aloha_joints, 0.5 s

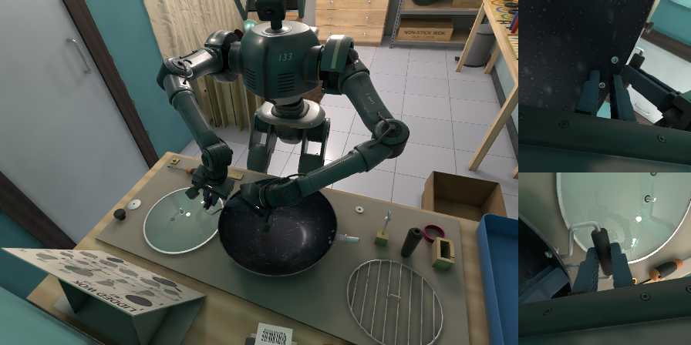R joints 105 -3 -125 63 -69 84 -123, 527 -50 110, -1 -34 -94, 1 -94 34, 17. L joints 73 39 -91 86 -48 37 30, 515 18 94, 8 -86 -51, 20 -48 85, 15. Torso joints 349. Base. Camera 951 367 748, -63 -35 -69, -39 91 -10
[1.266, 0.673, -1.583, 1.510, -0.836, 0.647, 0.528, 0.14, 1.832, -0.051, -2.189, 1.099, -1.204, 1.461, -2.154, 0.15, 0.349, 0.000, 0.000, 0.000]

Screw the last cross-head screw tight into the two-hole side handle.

[1.340, 0.670, -1.688, 1.520, -0.773, 0.609, 0.926, 0.14, 1.835, -0.042, -2.183, 1.109, -1.204, 1.448, -2.158, 0.00, 0.349, 0.000, 0.000, 0.000]
